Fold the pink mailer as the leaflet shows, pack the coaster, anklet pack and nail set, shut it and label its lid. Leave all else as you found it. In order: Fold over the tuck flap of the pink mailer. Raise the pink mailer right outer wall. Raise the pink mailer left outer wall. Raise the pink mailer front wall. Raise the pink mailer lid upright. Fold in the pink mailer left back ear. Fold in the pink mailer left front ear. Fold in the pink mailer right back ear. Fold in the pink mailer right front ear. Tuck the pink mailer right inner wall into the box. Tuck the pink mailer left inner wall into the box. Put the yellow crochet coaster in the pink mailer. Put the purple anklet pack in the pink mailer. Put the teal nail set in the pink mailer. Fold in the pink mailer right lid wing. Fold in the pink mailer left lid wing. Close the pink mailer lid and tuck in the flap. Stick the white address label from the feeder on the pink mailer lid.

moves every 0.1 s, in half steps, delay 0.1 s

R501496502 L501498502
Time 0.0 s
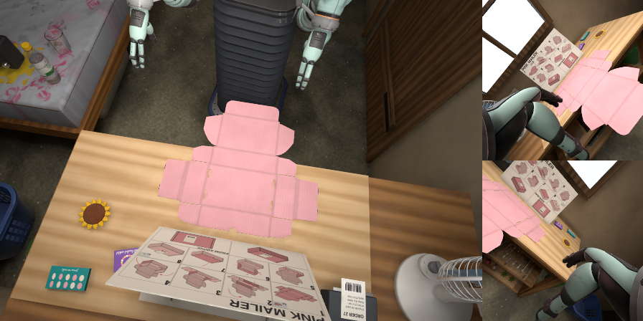C567 R440659396500600500472500404081t513490603i518589604m503590605e460665467 L548655380500600500528500596081t513510603i518411604m503410605e560667446

R501498502
R501504502e481508505 L501504502e515508493
R501510502e468514508 L501510502e525518490
R500514503e468520505 L500514503e524522489
R498518501e470524504 L498518501e521526488
R500524500e471528502 L501524502e518532488
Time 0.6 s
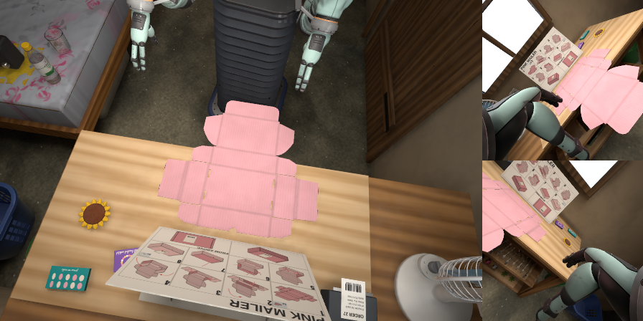C567 R440661396500600500472500404081t513490603i518589604m503590605e455668469 L548657380500600500528499596081t513510603i518411604m503410605e564671445

R501528502e470532501 L501528502e516536488
R500530503e470536501 L501530502e514538486
R501534502e470538498 L501534502e513542484
R501536502e472540497 L501536502e513544484
R501538502e472542497 L501538502e510546484
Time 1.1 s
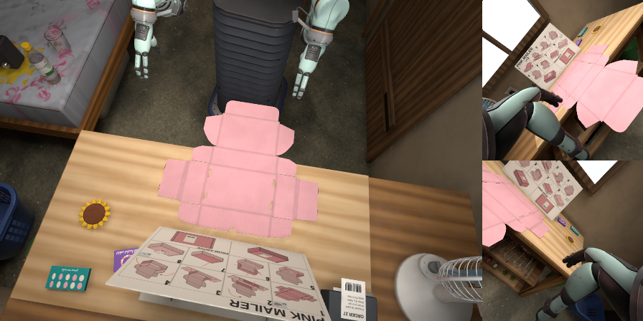C567 R440670395500600500472500404081t513490603i518589604m503590605e447678470 L548666380500600500528499596081t513510603i518411604m503410605e569681442

R500538503e471542495 L501538502e509546485
R500538503e484544492 L500538503e506546485
R501536502e496546488 L500538503e503546485
R501536502e502548486 L501536502e496546485
R501534502e504546486 L502532499e458542498
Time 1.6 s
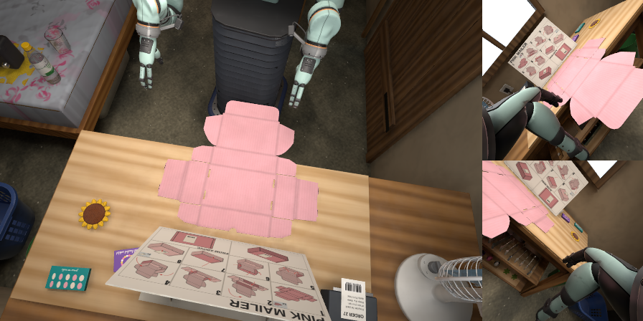C567 R440682395500600500472500404081t513490603i518589604m503590605e442690469 L547678380500600500528500596081t513510603i518411604m503410605e572694438

R501530502e498540488 L500530500e417534515
R500526503e484532492 L500530503502500499500e426528516
R500522503e475526494 L500534503503500498500e462528507
R501518502e484524492 L500532500503500498500e492528499
R502514503e495520494 L502526499e503524498
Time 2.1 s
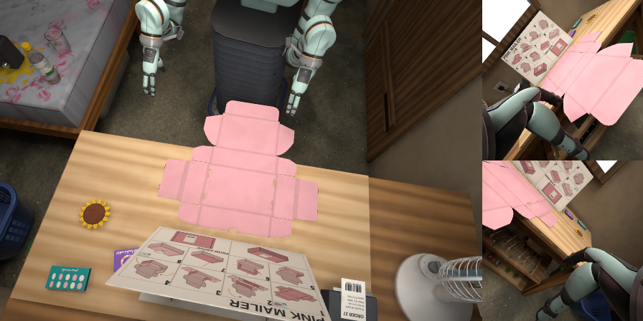C567 R440691396500600500472500404081t513490603i518589604m503590605e439702466 L547689380501600502528498596081t513510603i518411604m503410605e557705440

R502508503e501514494 L503518500503500500500e504516499
Re501506494 L501510502e506508498
R501496502
hold
hold
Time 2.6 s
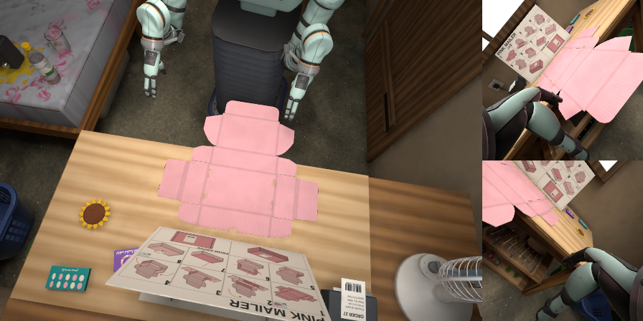C567 R440693396500600500472500404081t513490603i518589604m503590605e440705465 L547693379501600503528497596081t513510603i518411604m503410605e557708440

hold
B501502504
B506509517
L503498500 B511517533
B513521542
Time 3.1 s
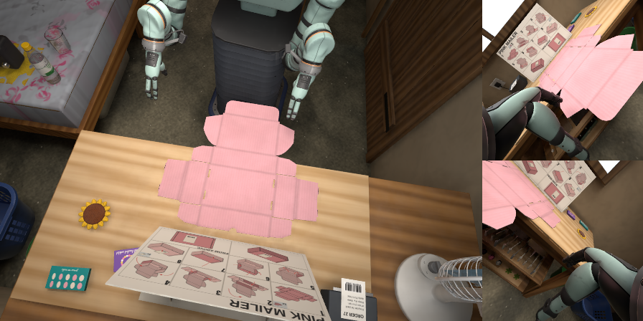C567 R444693391501600500476500403081t513490603i518589604m503590605e444704457 L553692379501600503525497597081t513510603i518411604m503410605e563708438

B512519539
B508512525
L495492509499500498500
hold
hold
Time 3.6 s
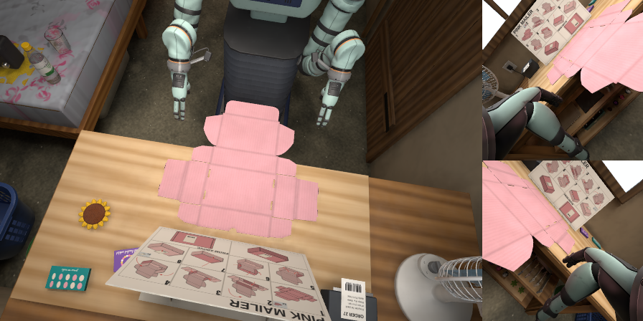C567 R461693377500600500485500401081t513490603i518589604m503590605e452705446 L570693375500600503515497599081t513510603i518411604m503410605e571707437

hold
hold
hold
hold
hold
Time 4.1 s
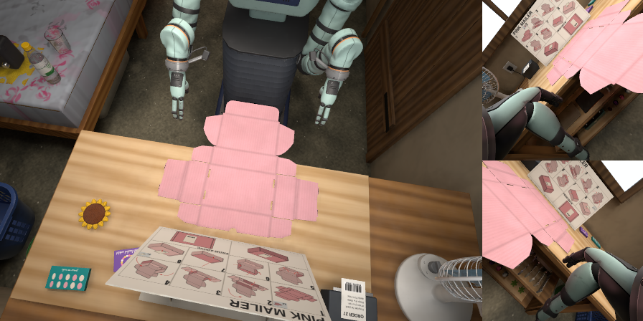C567 R461693377500600500485500401081t513490603i518589604m503590605e452705446 L570693375500600504515496599081t513510603i518411604m503410605e571708437

Lm500501500
Li498500500m500513500
Li497500500m500540488
Li496500500m501547471
Li497500500m502537460
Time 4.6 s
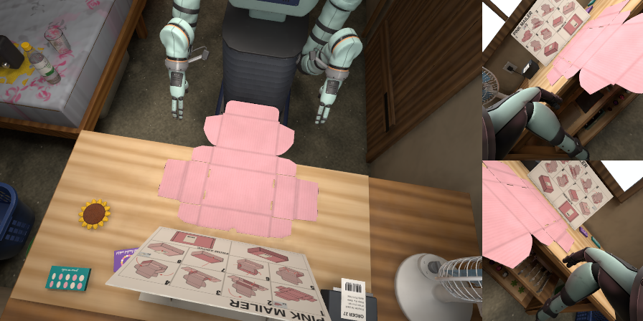C567 R461693377500600500485500401081t513490603i518589604m503590605e452705446 L570693375501600504515496599074t513510603i516411604m503437601e571708437

Li498500500m502517468
hold
hold
hold
Rm500499500 Lm500500499
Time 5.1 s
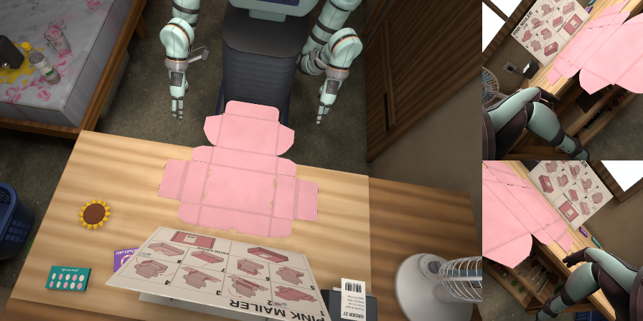C567 R461693377500600500485500401081t513490603i518589604m503590605e451705446 L570693375501600504515496599061t513510603i513411604m505463563e571708437

Ri498500500m500487500
Ri497500500m500460488
Ri496500500m501453471
Ri497500500m502463460
Ri498500500m502483468
hold
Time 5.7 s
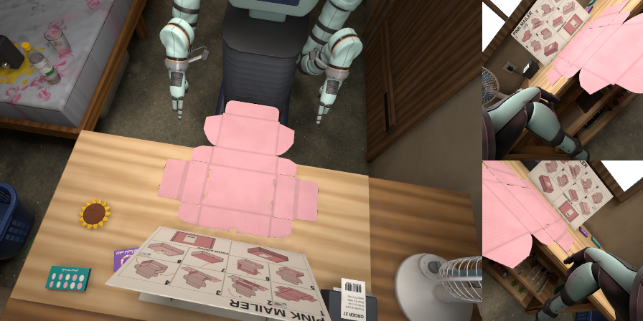C567 R461693377500600500485500401063t513490603i514589604m504542580e451705446 L570693375501600504515496599061t513511603i513411604m505463563e571708437

hold
Rm500499498
R512496503498498501500t500505501i500495501m500500499 L493498491500502500500t500495501i500505501e521502488
R535496508496496501500t500509500i499490498 L478500469500506500500t500491500i499510498e556502468
R560498514494492499500t500512496i500489496 L460502447498510501500t500488496i500511496e596496441
